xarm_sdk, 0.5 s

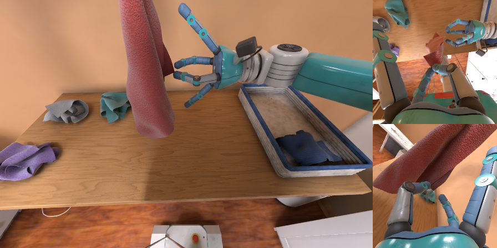R 432 15 219, 0 100 -4, 100 0 1, 27, tips 0 -20 123, 98 0 107, 0 20 123, -98 0 107. L 404 74 400, 0 0 -100, 62 -78 0, 0, tips 0 3 121, 98 0 107, 0 -10 123, -99 0 106. Base. Head 0 48. Camera 155 0 354, 67 0 -74, 0 -100 0
right.set_servo_cartesian([432.1, 14.9, 219.3, 165.0, -87.9, 105.1])
right.set_gripper_position(182)
right.move_thumb(0.0, -20.4, 122.9)
right.move_index(98.2, 0.0, 106.6)
right.move_middle(0.0, 20.0, 123.0)
right.move_ring(-98.1, 0.0, 106.5)
left.set_servo_cartesian([403.9, 73.9, 399.6, 180.0, -0.1, 38.4])
left.set_gripper_position(0)
left.move_thumb(0.0, 2.6, 120.5)
left.move_index(98.3, 0.0, 106.6)
left.move_middle(0.0, -10.5, 123.2)
left.move_ring(-98.9, 0.0, 106.0)
base.move(0.0, 0.0, 0.0)
head.move(0.0, 48.0)

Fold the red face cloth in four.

right.set_servo_cartesian([433.9, 30.8, 220.6, 164.8, -87.9, 105.3])
right.set_gripper_position(180)
right.move_thumb(0.0, -19.8, 122.6)
right.move_index(98.3, 0.0, 106.5)
right.move_middle(0.0, 19.6, 122.9)
right.move_ring(-98.2, 0.0, 106.4)
left.set_servo_cartesian([403.8, 73.8, 399.7, 180.0, 0.0, 38.4])
left.move_thumb(0.0, -2.1, 117.7)
left.move_index(98.7, 0.0, 106.5)
left.move_middle(0.0, 2.0, 116.4)
left.move_ring(-99.3, 0.0, 105.6)
base.move(-0.1, 0.0, 0.0)
head.move(0.1, 48.0)
